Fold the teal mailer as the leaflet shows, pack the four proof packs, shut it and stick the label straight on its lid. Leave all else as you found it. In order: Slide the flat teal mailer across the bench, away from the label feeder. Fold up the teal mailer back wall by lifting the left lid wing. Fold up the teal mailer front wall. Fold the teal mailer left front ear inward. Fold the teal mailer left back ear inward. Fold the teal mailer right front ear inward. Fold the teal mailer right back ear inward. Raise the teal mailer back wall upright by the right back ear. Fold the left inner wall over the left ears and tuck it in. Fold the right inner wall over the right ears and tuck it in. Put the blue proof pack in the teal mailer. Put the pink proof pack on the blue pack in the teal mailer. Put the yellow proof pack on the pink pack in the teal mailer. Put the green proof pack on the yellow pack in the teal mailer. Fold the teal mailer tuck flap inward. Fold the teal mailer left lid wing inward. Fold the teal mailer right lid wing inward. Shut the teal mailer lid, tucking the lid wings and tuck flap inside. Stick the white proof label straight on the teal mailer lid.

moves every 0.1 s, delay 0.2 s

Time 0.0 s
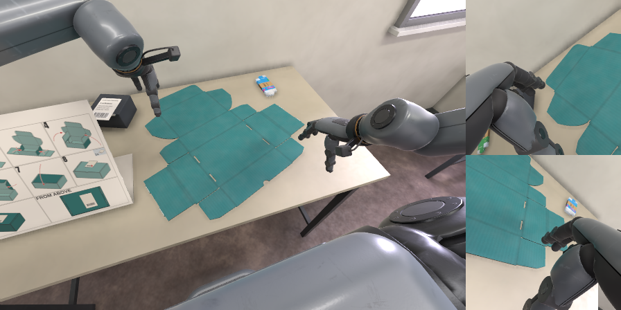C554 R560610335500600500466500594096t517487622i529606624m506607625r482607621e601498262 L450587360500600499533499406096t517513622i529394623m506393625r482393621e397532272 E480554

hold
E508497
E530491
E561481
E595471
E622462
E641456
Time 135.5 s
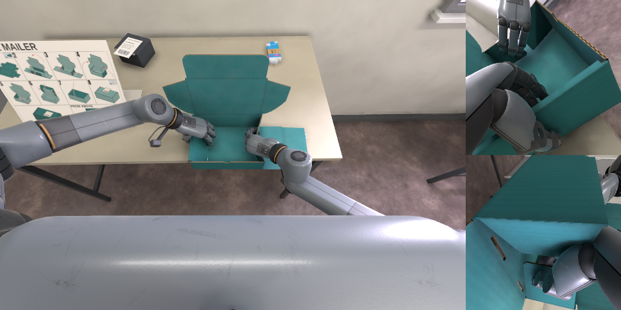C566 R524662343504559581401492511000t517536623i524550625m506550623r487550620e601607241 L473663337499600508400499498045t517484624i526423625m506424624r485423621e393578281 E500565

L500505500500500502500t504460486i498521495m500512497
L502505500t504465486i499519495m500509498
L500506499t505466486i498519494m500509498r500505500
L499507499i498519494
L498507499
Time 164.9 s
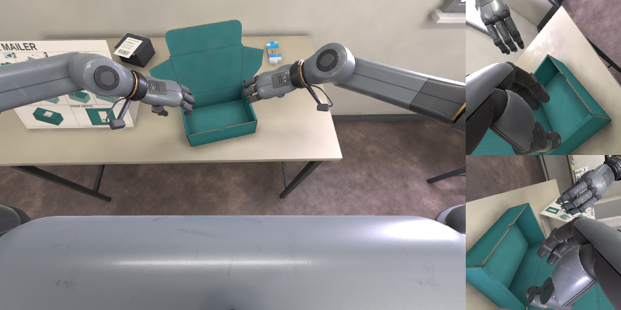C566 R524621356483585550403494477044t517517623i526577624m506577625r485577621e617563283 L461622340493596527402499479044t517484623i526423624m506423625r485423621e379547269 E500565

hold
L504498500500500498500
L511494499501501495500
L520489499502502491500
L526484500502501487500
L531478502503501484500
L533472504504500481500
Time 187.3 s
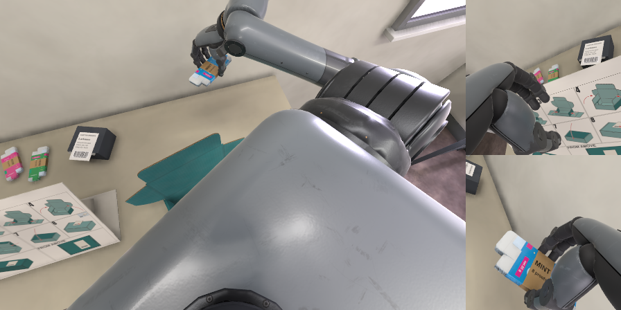C568 R486613367500600500418500557054t517512623i527582625m506582624r484582621e585588317 L370613248500600500562500422044t517484623i526423624m506423625r485423621e425590152 E454568

hold
R508497505500499500500
R516493511500498500500
R526489518499497500500
R533485523499497500500
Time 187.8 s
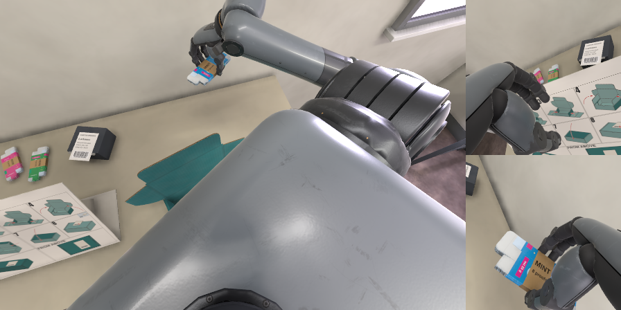C568 R486612367500600500419500558054t516512623i527582625m506583625r484582621e585588317 L370613248500600500562500422044t517484623i526423624m506423625r485423621e425590152 E454568

R537483525500496500500
R538484523500496500500
R540484518500496500500
R542485512500496500500
R544486505500495500500
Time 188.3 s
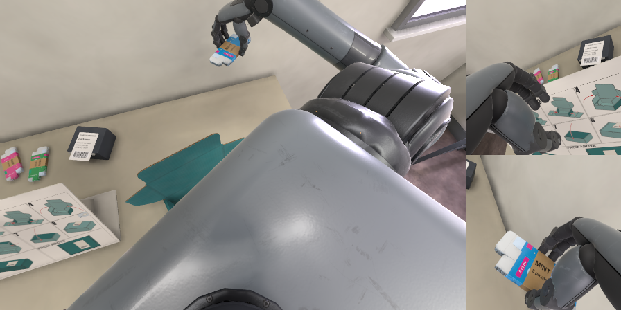C568 R503604379500600499415500553054t516512623i527582625m506583625r484582621e591584313 L370613248500600500562500422044t517484623i526423624m506423625r485423621e424590152 E454568

R545487499500495500500
R545488494500496500500
R544490490500497499500
R543491487500497499500
R542491486499496500500
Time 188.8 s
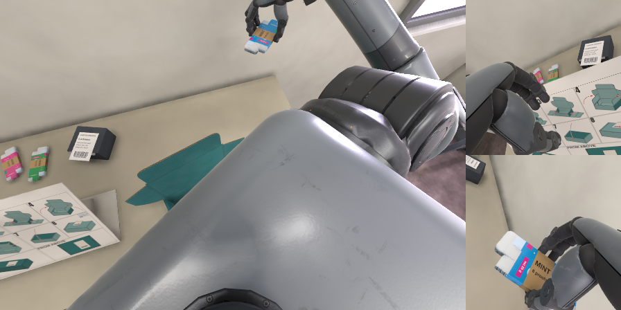C568 R527597381499600500411499546054t516512623i527582625m506583625r484582621e596583304 L370613248500600500562500422044t517484623i526423624m506423625r485423621e424590152 E454568

R535493488499497500500
R525495492499498499500
R513497496
hold
hold
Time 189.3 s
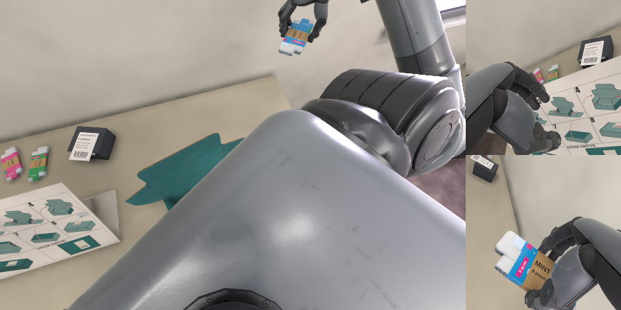C568 R547593375499600500409499541054t516512623i527582625m506583625r484582621e599584294 L370613248500600500562500422044t517484623i526423624m506423625r485423621e424590152 E454568

hold
Rt502514499
hold
B496500500
B483500500
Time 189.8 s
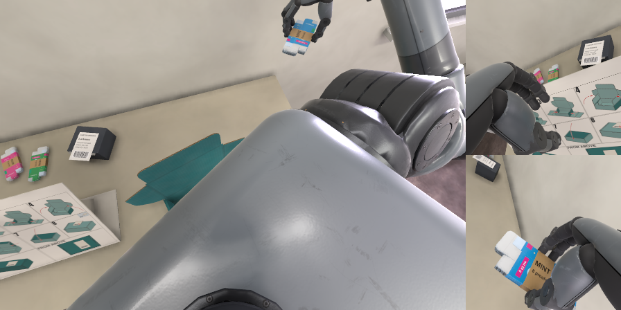C568 R548592374500600499409500540054t516512623i527582625m506583625r484582621e600584293 L370613248500600500562500422044t517484623i526423624m506423625r485423621e425590152 E454568

B467500500
B455500500
R507497493501500501500 B451500500
B456500500
B468500500
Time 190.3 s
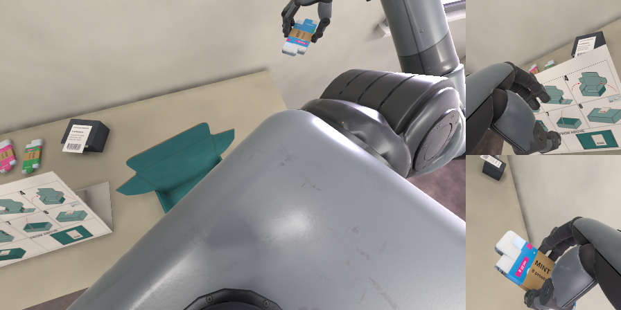C568 R548593374500600499409501540054t517512624i527582625m506583625r484582621e598584295 L371613248500600500562500422044t517484623i526423624m506423625r485423621e423590153 E454568

B485500500
B497500504
B502500512
B502500523
B500500532
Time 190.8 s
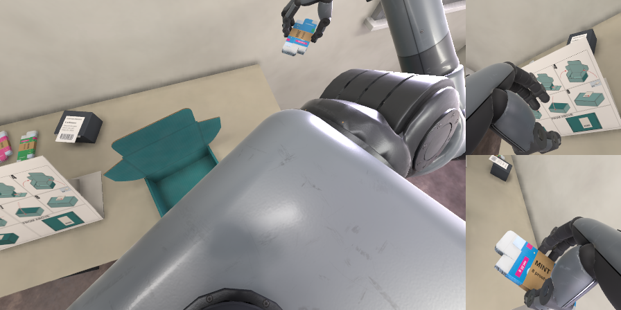C568 R548592374500600500409500540054t517512624i527582625m506583625r484582621e600584293 L370613248500600500562500422044t517484623i526423624m506423625r485423621e425590152 E454568

R502498496 L503498495 B499500541
B499500548
B500500556
B500500562
R498501502 L498501500 B501500568
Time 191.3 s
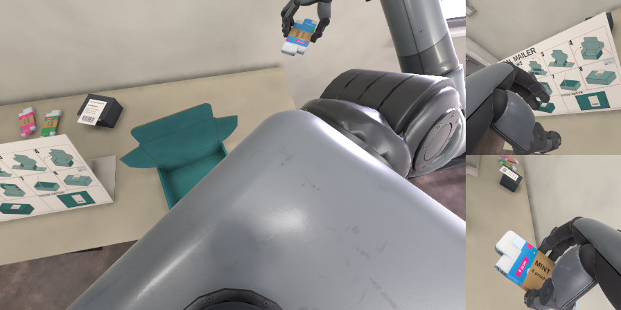C568 R547592375500600500409500540054t517512624i527582625m506583625r484582621e600584292 L370613248500600500562500422044t517484623i526423624m506423625r485423621e422590154 E454568

B500500573
R500499498 B500500577
B500500580
B500500583
B500500584
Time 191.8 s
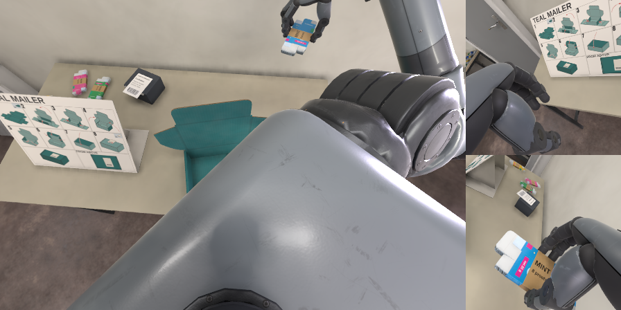C568 R547592374500600500409500540054t517512624i527582625m506583625r484582621e601584291 L370613248500600500562500422044t517484623i526423624m506423625r485423621e423590154 E454568

B500500584
B500500582
B500500580
B500500577
B500500572
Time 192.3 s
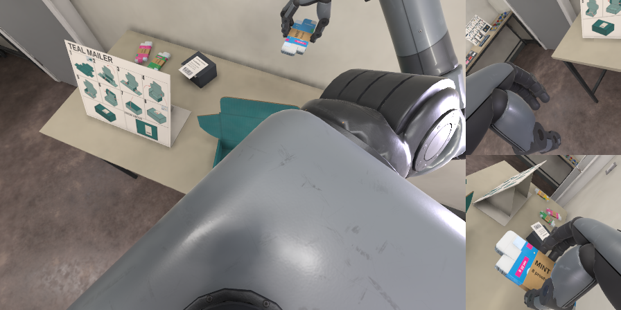C568 R547593374500600499409500540054t517512624i527582625m506583625r484582621e602584291 L370613247500600500562500422044t517484623i526423624m506423625r485423621e423590154 E454568

B500500567
B500500560
B500500554
B500500545
L501500501 B500500537
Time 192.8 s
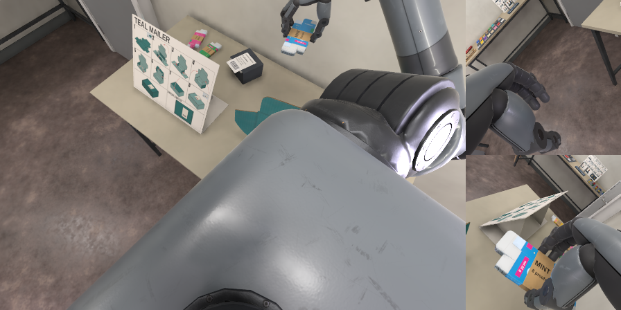C568 R547593374500600499409500540054t517512624i527582625m506583625r484582621e601584292 L370613247500600500562500422044t517484623i526423624m506423625r485423621e423590153 E454568

R501500500 B500500528
R502500500 B500500520
L500499501 B500500511
R502500500 L500499501 B502500503
B507500499
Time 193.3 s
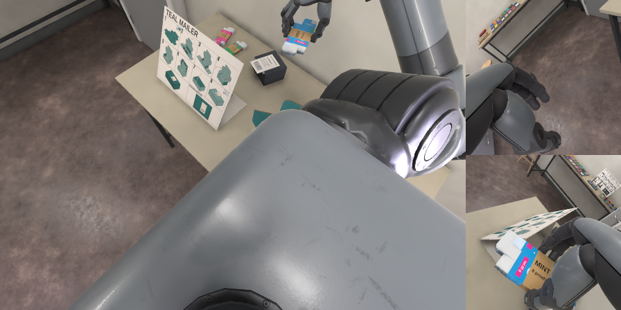C568 R548593374500600500409500540054t517512624i527582625m506583625r484582621e600584293 L370613248500600500562500422044t517484623i526423624m506423625r485423621e425590152 E454568

R500500500 B515500498
B524500499
B533500499
B540500499
B546500499
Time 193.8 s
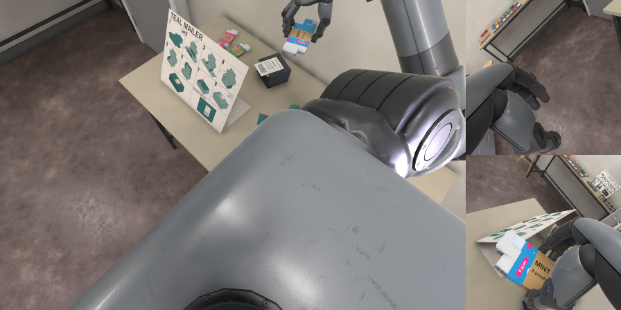C568 R548592374500600500409500540054t517512624i527582625m506583625r484582621e600584293 L370613248500600500562501422044t517484623i526423624m506423625r485423621e425590151 E454568

B552500499
B558500499
R499500501 B562500498
B566500498
B569500498
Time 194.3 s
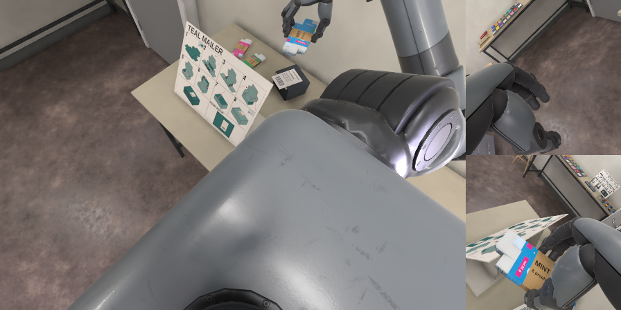C568 R548592374500600500409500540054t517512624i527582625m506583625r484582621e601584292 L370613248500600500562500422044t517484623i526423624m506423625r485423621e426590150 E454568

B571500498
B571500498
B571500498
B571500498
B569500498
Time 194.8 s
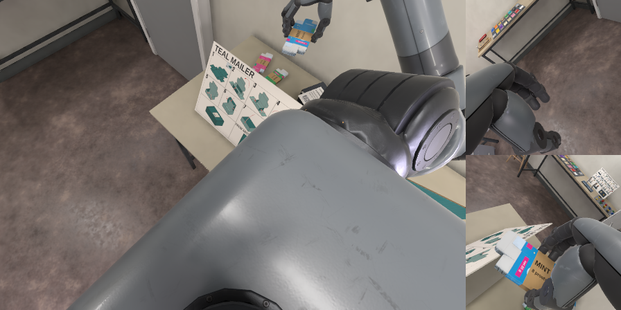C568 R548593374500600500409500540054t517512624i527582625m506583625r484582621e602584291 L370613248500600500562500422044t517484623i526423624m506423625r485423621e427590149 E454568

B565500498
B561500499
B556500499
B550500499
B544500499
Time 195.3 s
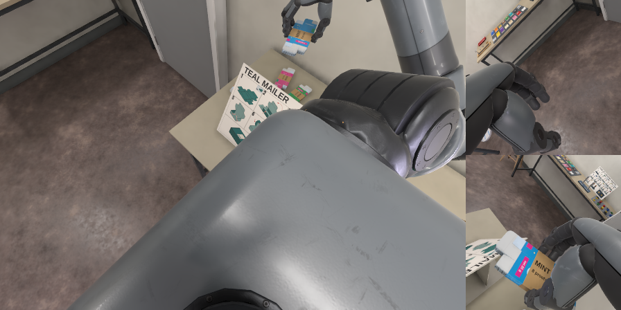C568 R548593374500600499409500540054t517512624i527582625m506583625r484582621e602584291 L370613248500600500562500422044t517484623i526423624m506423625r485423621e427590149 E454568

B537500499
Rt500513499i500492500r500497499 B530500499
B522500499
B514500500
hold
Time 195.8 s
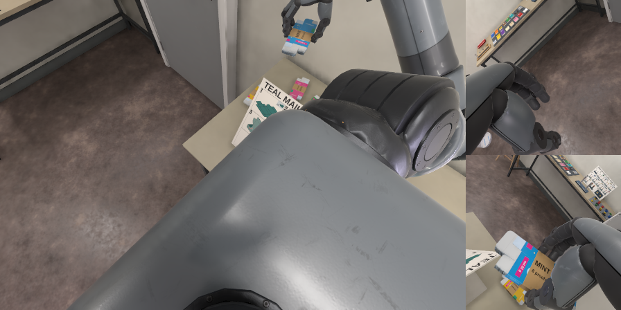C568 R548593374500600499409500540054t517512624i527582625m506583625r484581621e601584292 L371613248500600500562500422044t517484623i526423624m506423625r485423621e426590150 E454568

hold
hold
B501500499
B502500494
B502500487
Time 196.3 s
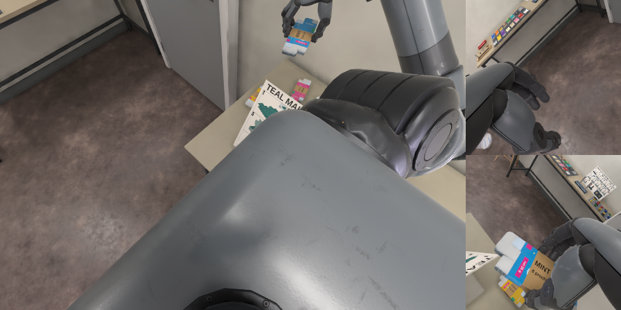C568 R548592374500600500409500540054t516512624i527582625m506583625r484582621e599584294 L370613248500600500562500422044t517484623i526423624m506423625r485423621e424590152 E454568

B502500480
B503500473
L502499500 B505500467
R502500500 B506500461
B506500456
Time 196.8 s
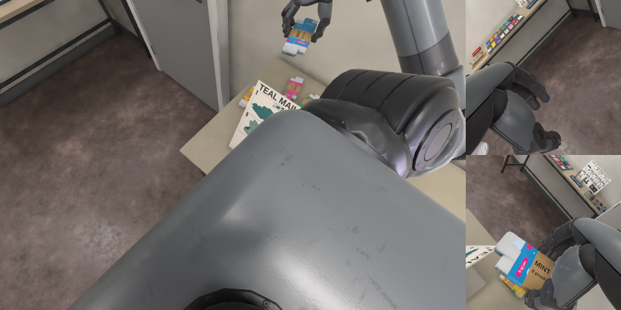C568 R548592374500600500409500540054t516512624i527582625m506583625r484582621e599584294 L370613248500600500562500422044t517484623i526423624m506423625r485423621e426590151 E454568

B506500451
B507500446
L501499500 B508500441
R501500499 B509499436
R501500500 L500500501 B510499431
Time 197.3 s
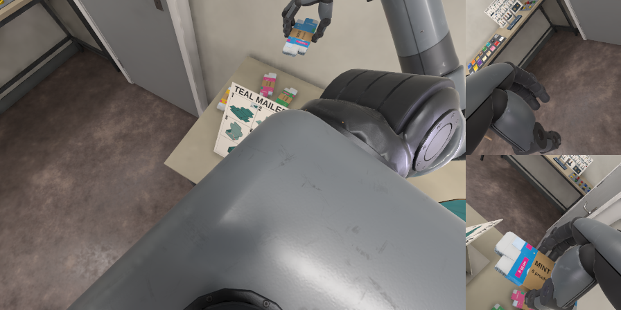C568 R548593374500600500409500540054t516512624i527582625m506583625r484582621e599584295 L370613248500600500562500422044t517484623i526423624m506423625r485423621e427590150 E454568

B510499427
B510499424
Rt502514499i500492499r499498500 B511499421
B512499418
B512499416
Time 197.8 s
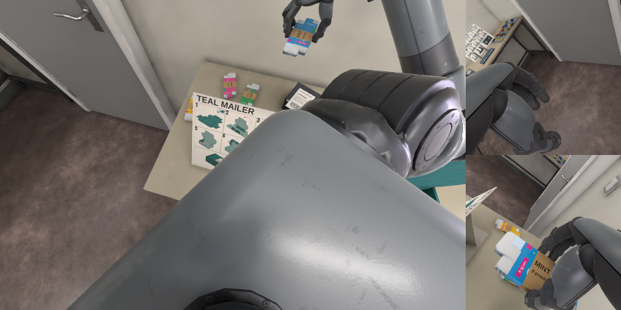C568 R549593374500600499409500540054t516512624i527582625m506583625r484582621e598584295 L370613249500600500562500422044t517484623i526423624m506423625r485423621e427590149 E454568

R500500500 L500500501 B511499414
B511499414
B512499413
B512499413
B512499413
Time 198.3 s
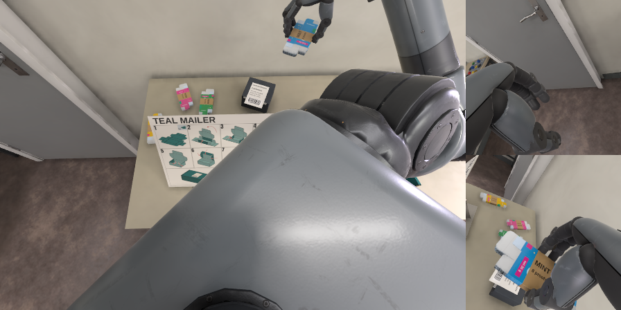C568 R549593374500600499409500540054t517512624i527582625m506583625r484582621e598584295 L370613249500600500562500422044t517484623i526423624m506423625r485423621e427590149 E454568

B512499414
B512499416
B511499419
B511499421
B510499424
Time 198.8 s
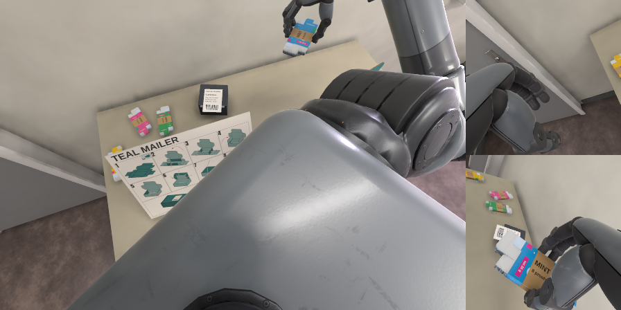C568 R549593374500600499409500540054t517512624i527582625m506583625r484582621e598584295 L370613249500600500562500422044t517484623i526423624m506423625r485423621e427590149 E454568

B510499427
L500500499 B509499431
B509499435
B508499440
B508499445
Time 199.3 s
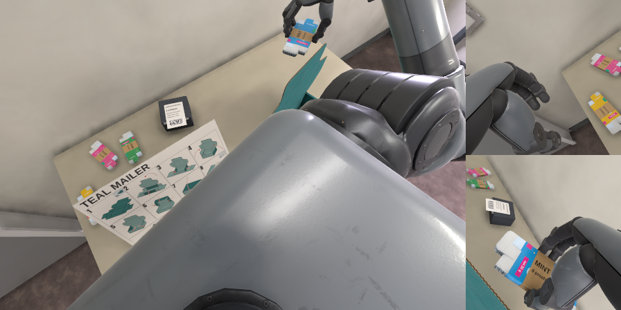C568 R549593374500600499409500540054t517512624i527582625m506583625r484582621e598584295 L370613249500600500562500422044t517484623i526423624m506423625r485423621e426590150 E454568

R499499500 B507499451
L500500499 B506499456
R499500500 B505499462
Rt500513499i500492500r499498500 B504499467
B504499474
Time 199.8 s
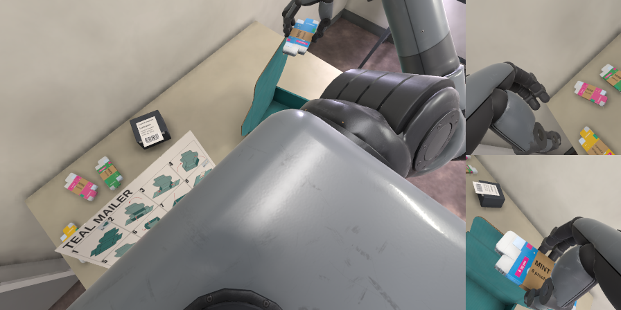C568 R548592374500600499409500540054t517512624i527582625m506583625r484582621e599584294 L370613248500600500562500422044t517484623i526423624m506423625r485423621e426590150 E454568

L500500499 B503499480
B502499487
R498500500 L499500499 B501499493
hold
hold
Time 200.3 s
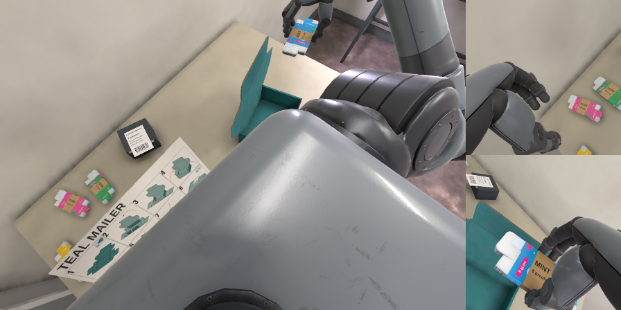C568 R548593374500600499409500540054t516512624i527582625m506583625r484582621e599584293 L370613248500600500562500422044t517484623i526423624m506423625r485423621e425590151 E454568

hold
hold
B500500500 E502500
E515500
E536500
E549500
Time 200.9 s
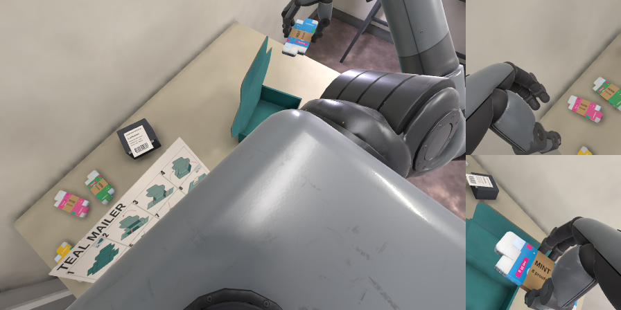C568 R548593374500600500409500541054t516512624i527582625m506583625r484582621e600584293 L370613249500600500562500421044t517484623i526423624m506423625r485423621e424590152 E454568

E544500
hold
hold
hold
hold
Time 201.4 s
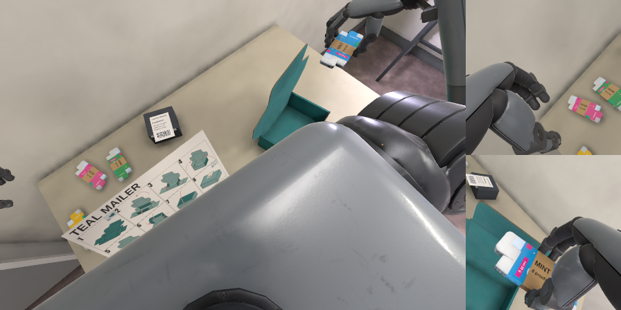C568 R574593363500600500418500558054t516512624i527582625m506583625r484582621e609584273 L375613274500600500545500411044t517484623i526423624m506423625r485423621e409590169 E465568

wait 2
R500501500
R498510498
R497521496
R495533494
R493541492
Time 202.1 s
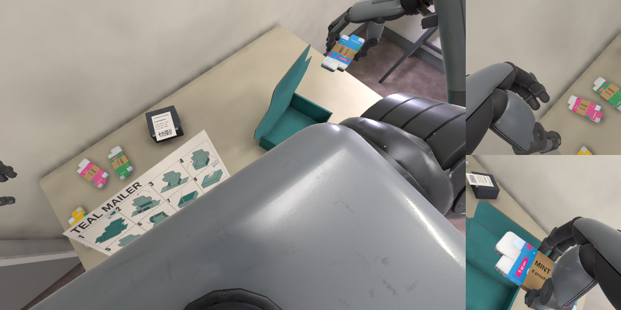C568 R575596361500600499419500558054t516512624i527582625m506583625r484582621e609585271 L376613275500600500545500411044t517484623i526423624m506423625r485423621e409590170 E466568

R493546491t502513499i500492499r499498500
R493547491
R492547492
R492546492501500500500
R493546491
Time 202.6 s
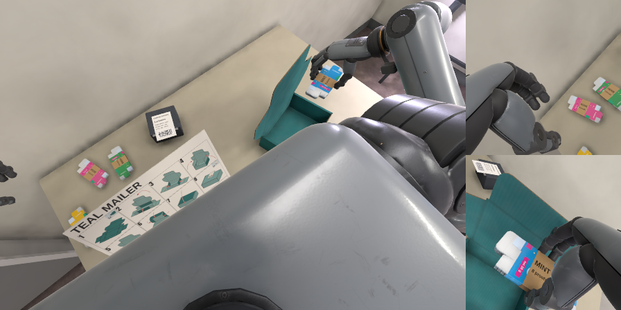C568 R572619358500600499419500558054t517512624i527582625m506583625r484582621e604591262 L376613275500600500545500411044t517484623i526423624m506423625r485423621e409590170 E466568

R493546491
R493547492
R493547492
R493547493
R494545494
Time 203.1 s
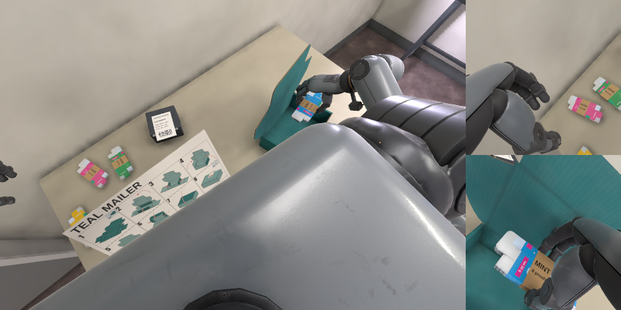C568 R568645353500600500419500558054t517512624i527582625m506583625r484582621e598596254 L376613275500600500545500411044t517484623i526423624m506423625r485423621e409590170 E466568

R496537496
R498526497
R499513499
R500504500
hold
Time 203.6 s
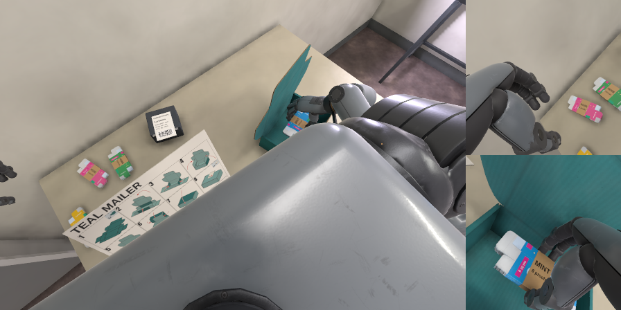C568 R566664351500600500419500558054t517512624i527582625m506583625r484582621e593600252 L376613275500600500545500411044t517484623i526423624m506423625r485423621e409590170 E466568

hold
R500506500
R500514500
R500523501
R500529501
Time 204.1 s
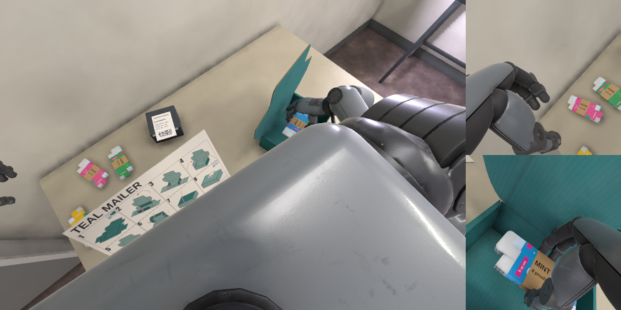C568 R566667351500600500419500559054t517512624i527582625m506583625r484582621e593601253 L376613275500600500545500411044t517484623i526423624m506423625r485423621e409590170 E466568

R500532500500499500500
R499531500
R500525500
R499517499
R500509499
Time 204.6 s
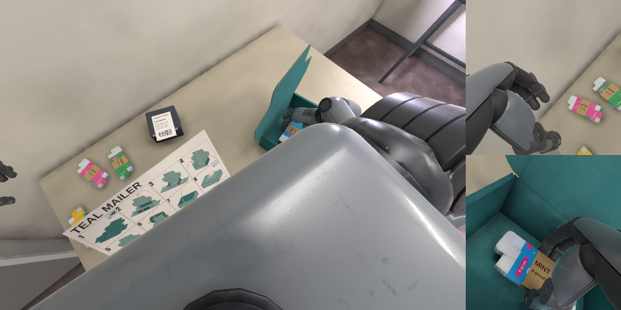C568 R566682351500600500418500558054t517512624i527582625m506583625r484582621e590604256 L376613275500600500545500411044t517484623i526423624m506423625r485423621e409590170 E466568

hold
Rt500514498i500492499r499498500
hold
hold
R500502500
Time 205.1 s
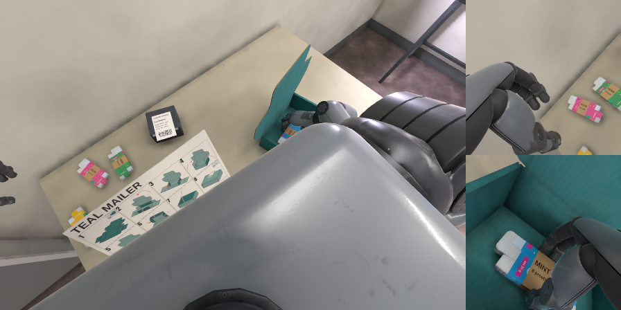C568 R566686351500600500418500558054t517512624i527582625m506583625r484582621e589605257 L376613275500600500545500411044t517484623i526423624m506423625r485423621e409590170 E466568

R500504500
R500505500
R500505500
R500505500
R500505500
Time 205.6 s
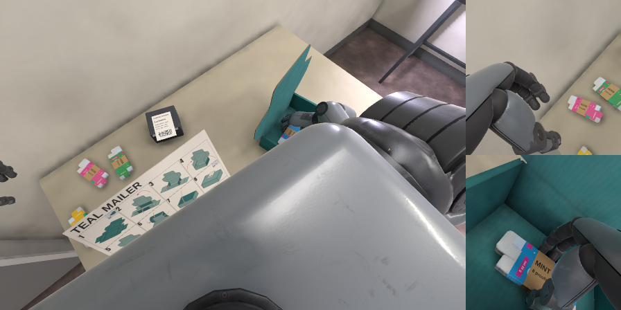C568 R566687351500600500418500558054t516512623i527582624m506583625r484582621e588606258 L376613275500600500545500411044t517484623i526423624m506423625r485423621e409590170 E466568

R500500500
hold
hold
hold
hold
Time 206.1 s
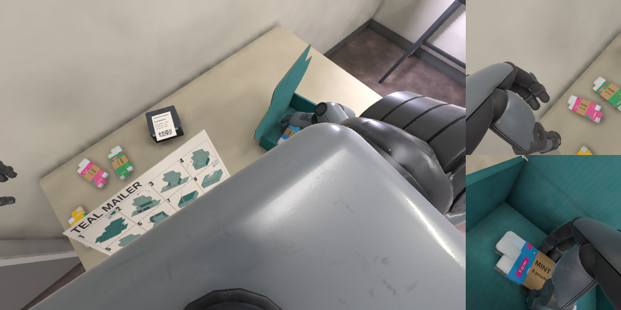C568 R566688351500600500418500558054t516512623i527582624m506583624r484582621e588606258 L376613275500600500545500411044t517484623i526423624m506423625r485423621e409590170 E466568

Rt502513499i500492500r499498500
Rt502511500i500493500r499498500
Rt501505500i500497500m500499500r500499500
Rt499500500i500500499m500501500r500501500
Rt499499500i500501500
Rt499499500i500502500m500502500r500502500
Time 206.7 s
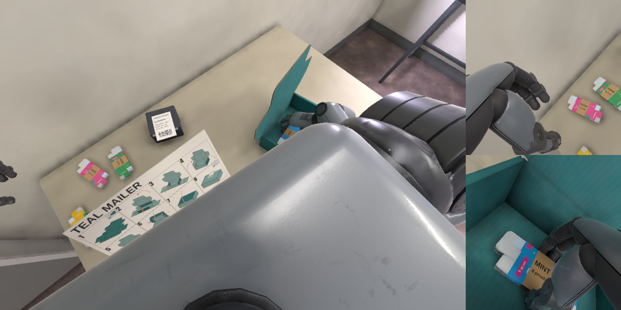C568 R566688351500600500418500558055t517512624i527583625m506583624r484582621e588606258 L376613275500600500545500411044t517484623i526423624m506423625r485423621e409590170 E466568

Rt500498500i500502500m500503500r500503500
Rt500495500i500504500m500505500r500505500
Rt501492500i501507500m500509500r499507500
Ri500505500m500510500
Rt501497500m500508500
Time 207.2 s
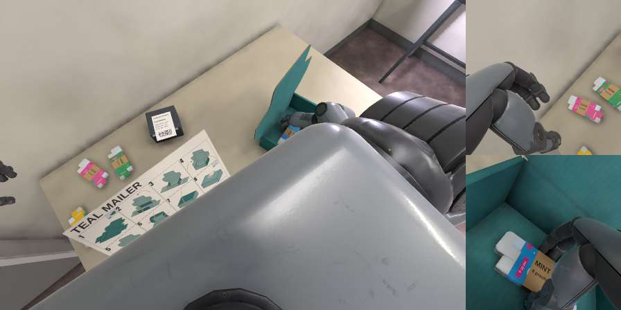C568 R566688351500600500418500558063t516507624i527587625m506587624r484587621e588606258 L376613275500600500545500411044t517484623i526423624m506423625r485423621e409590170 E466568

Rt500499500m500505500
hold
Rm500501500
Rm500499500
hold
R500499500t500497500i500503500m500501500r500503500 Lt500501500i500499501m500499500r500499500
R500491499t500494500i501506500m500504500r499506500 L500504499500503500500t500507500i501494501m500493500r499493500
R501481500t500495500m500502500 L499510497500507500500t500512500i501488500m500488500r499488500
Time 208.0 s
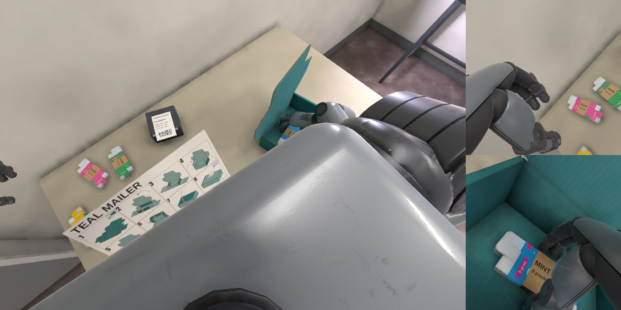C568 R566688351500600500418500558075t517502624i528591625m506596624r483591621e588606258 L376613275500600500545500411044t517484623i526423624m506423625r485423621e409590170 E466568

R501468500 L497518494500511500500t500516500i501485500m500484500r499484500
R501457500m500499500 L496524492500515500500t500514500i501486500m500486500r499486500
R501451500 L497526492500517500500i501492500
R502450502 L497526492500517500500
R503451504 L497527493500517500500
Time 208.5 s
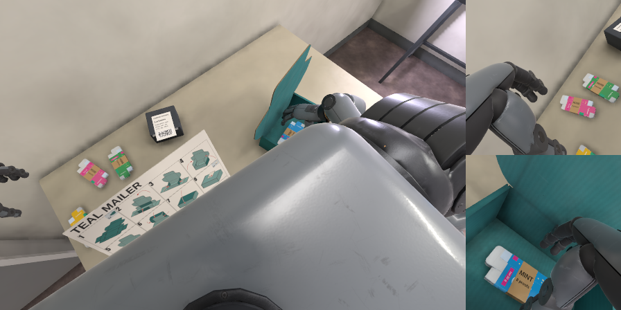C568 R567672351500600500418500558084t517496624i528596625m506598624r483597621e592602255 L374622273500600500527500404080t517501624i528405625m506405625r483405621e410589167 E466568

R504451505e509491500 L497527493500517500500
R505452507 L497527493500517500500
R506452508 L496527492500518500500
R506452508500501500500 L496526492500518500500
R506452509 L497526493500517500500
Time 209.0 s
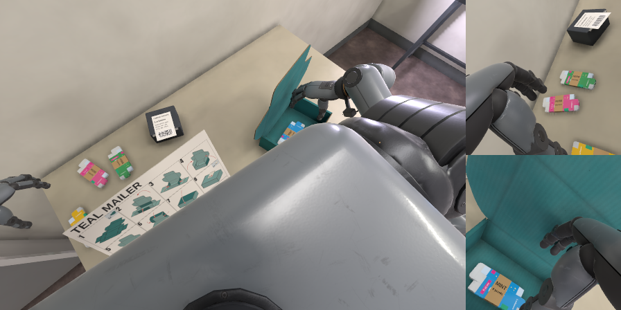C568 R568646354500600500418500558084t517496624i528596625m506598624r483597621e598596254 L373636269500600500495500400084t517503624i528403625m506403625r483403621e410587165 E466568

R507452509 L497527493500517500500
R507452509 L497528493500518500500
R507452509 L497529492500518500500
R507452510 L497530492500517500500
R507452510 L497533492499517500500
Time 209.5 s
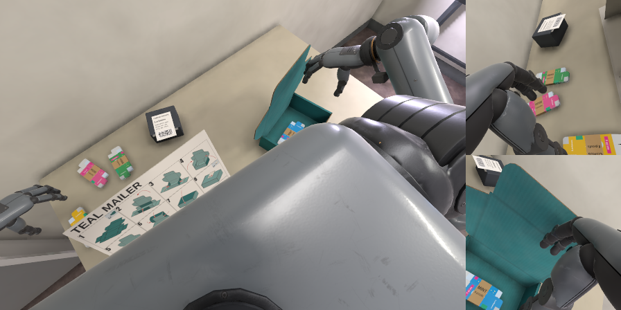C568 R571619358500600501419500558084t517496624i528596625m506598624r483597621e604591259 L371651265500600500463501407084t517503624i528403625m506403625r483403621e407587170 E466568

R506452509 L497538493499517501500
R505460507 L497543495500513501500
R504471506 L498546496500509500500
R503483504 L499540498
L500530499
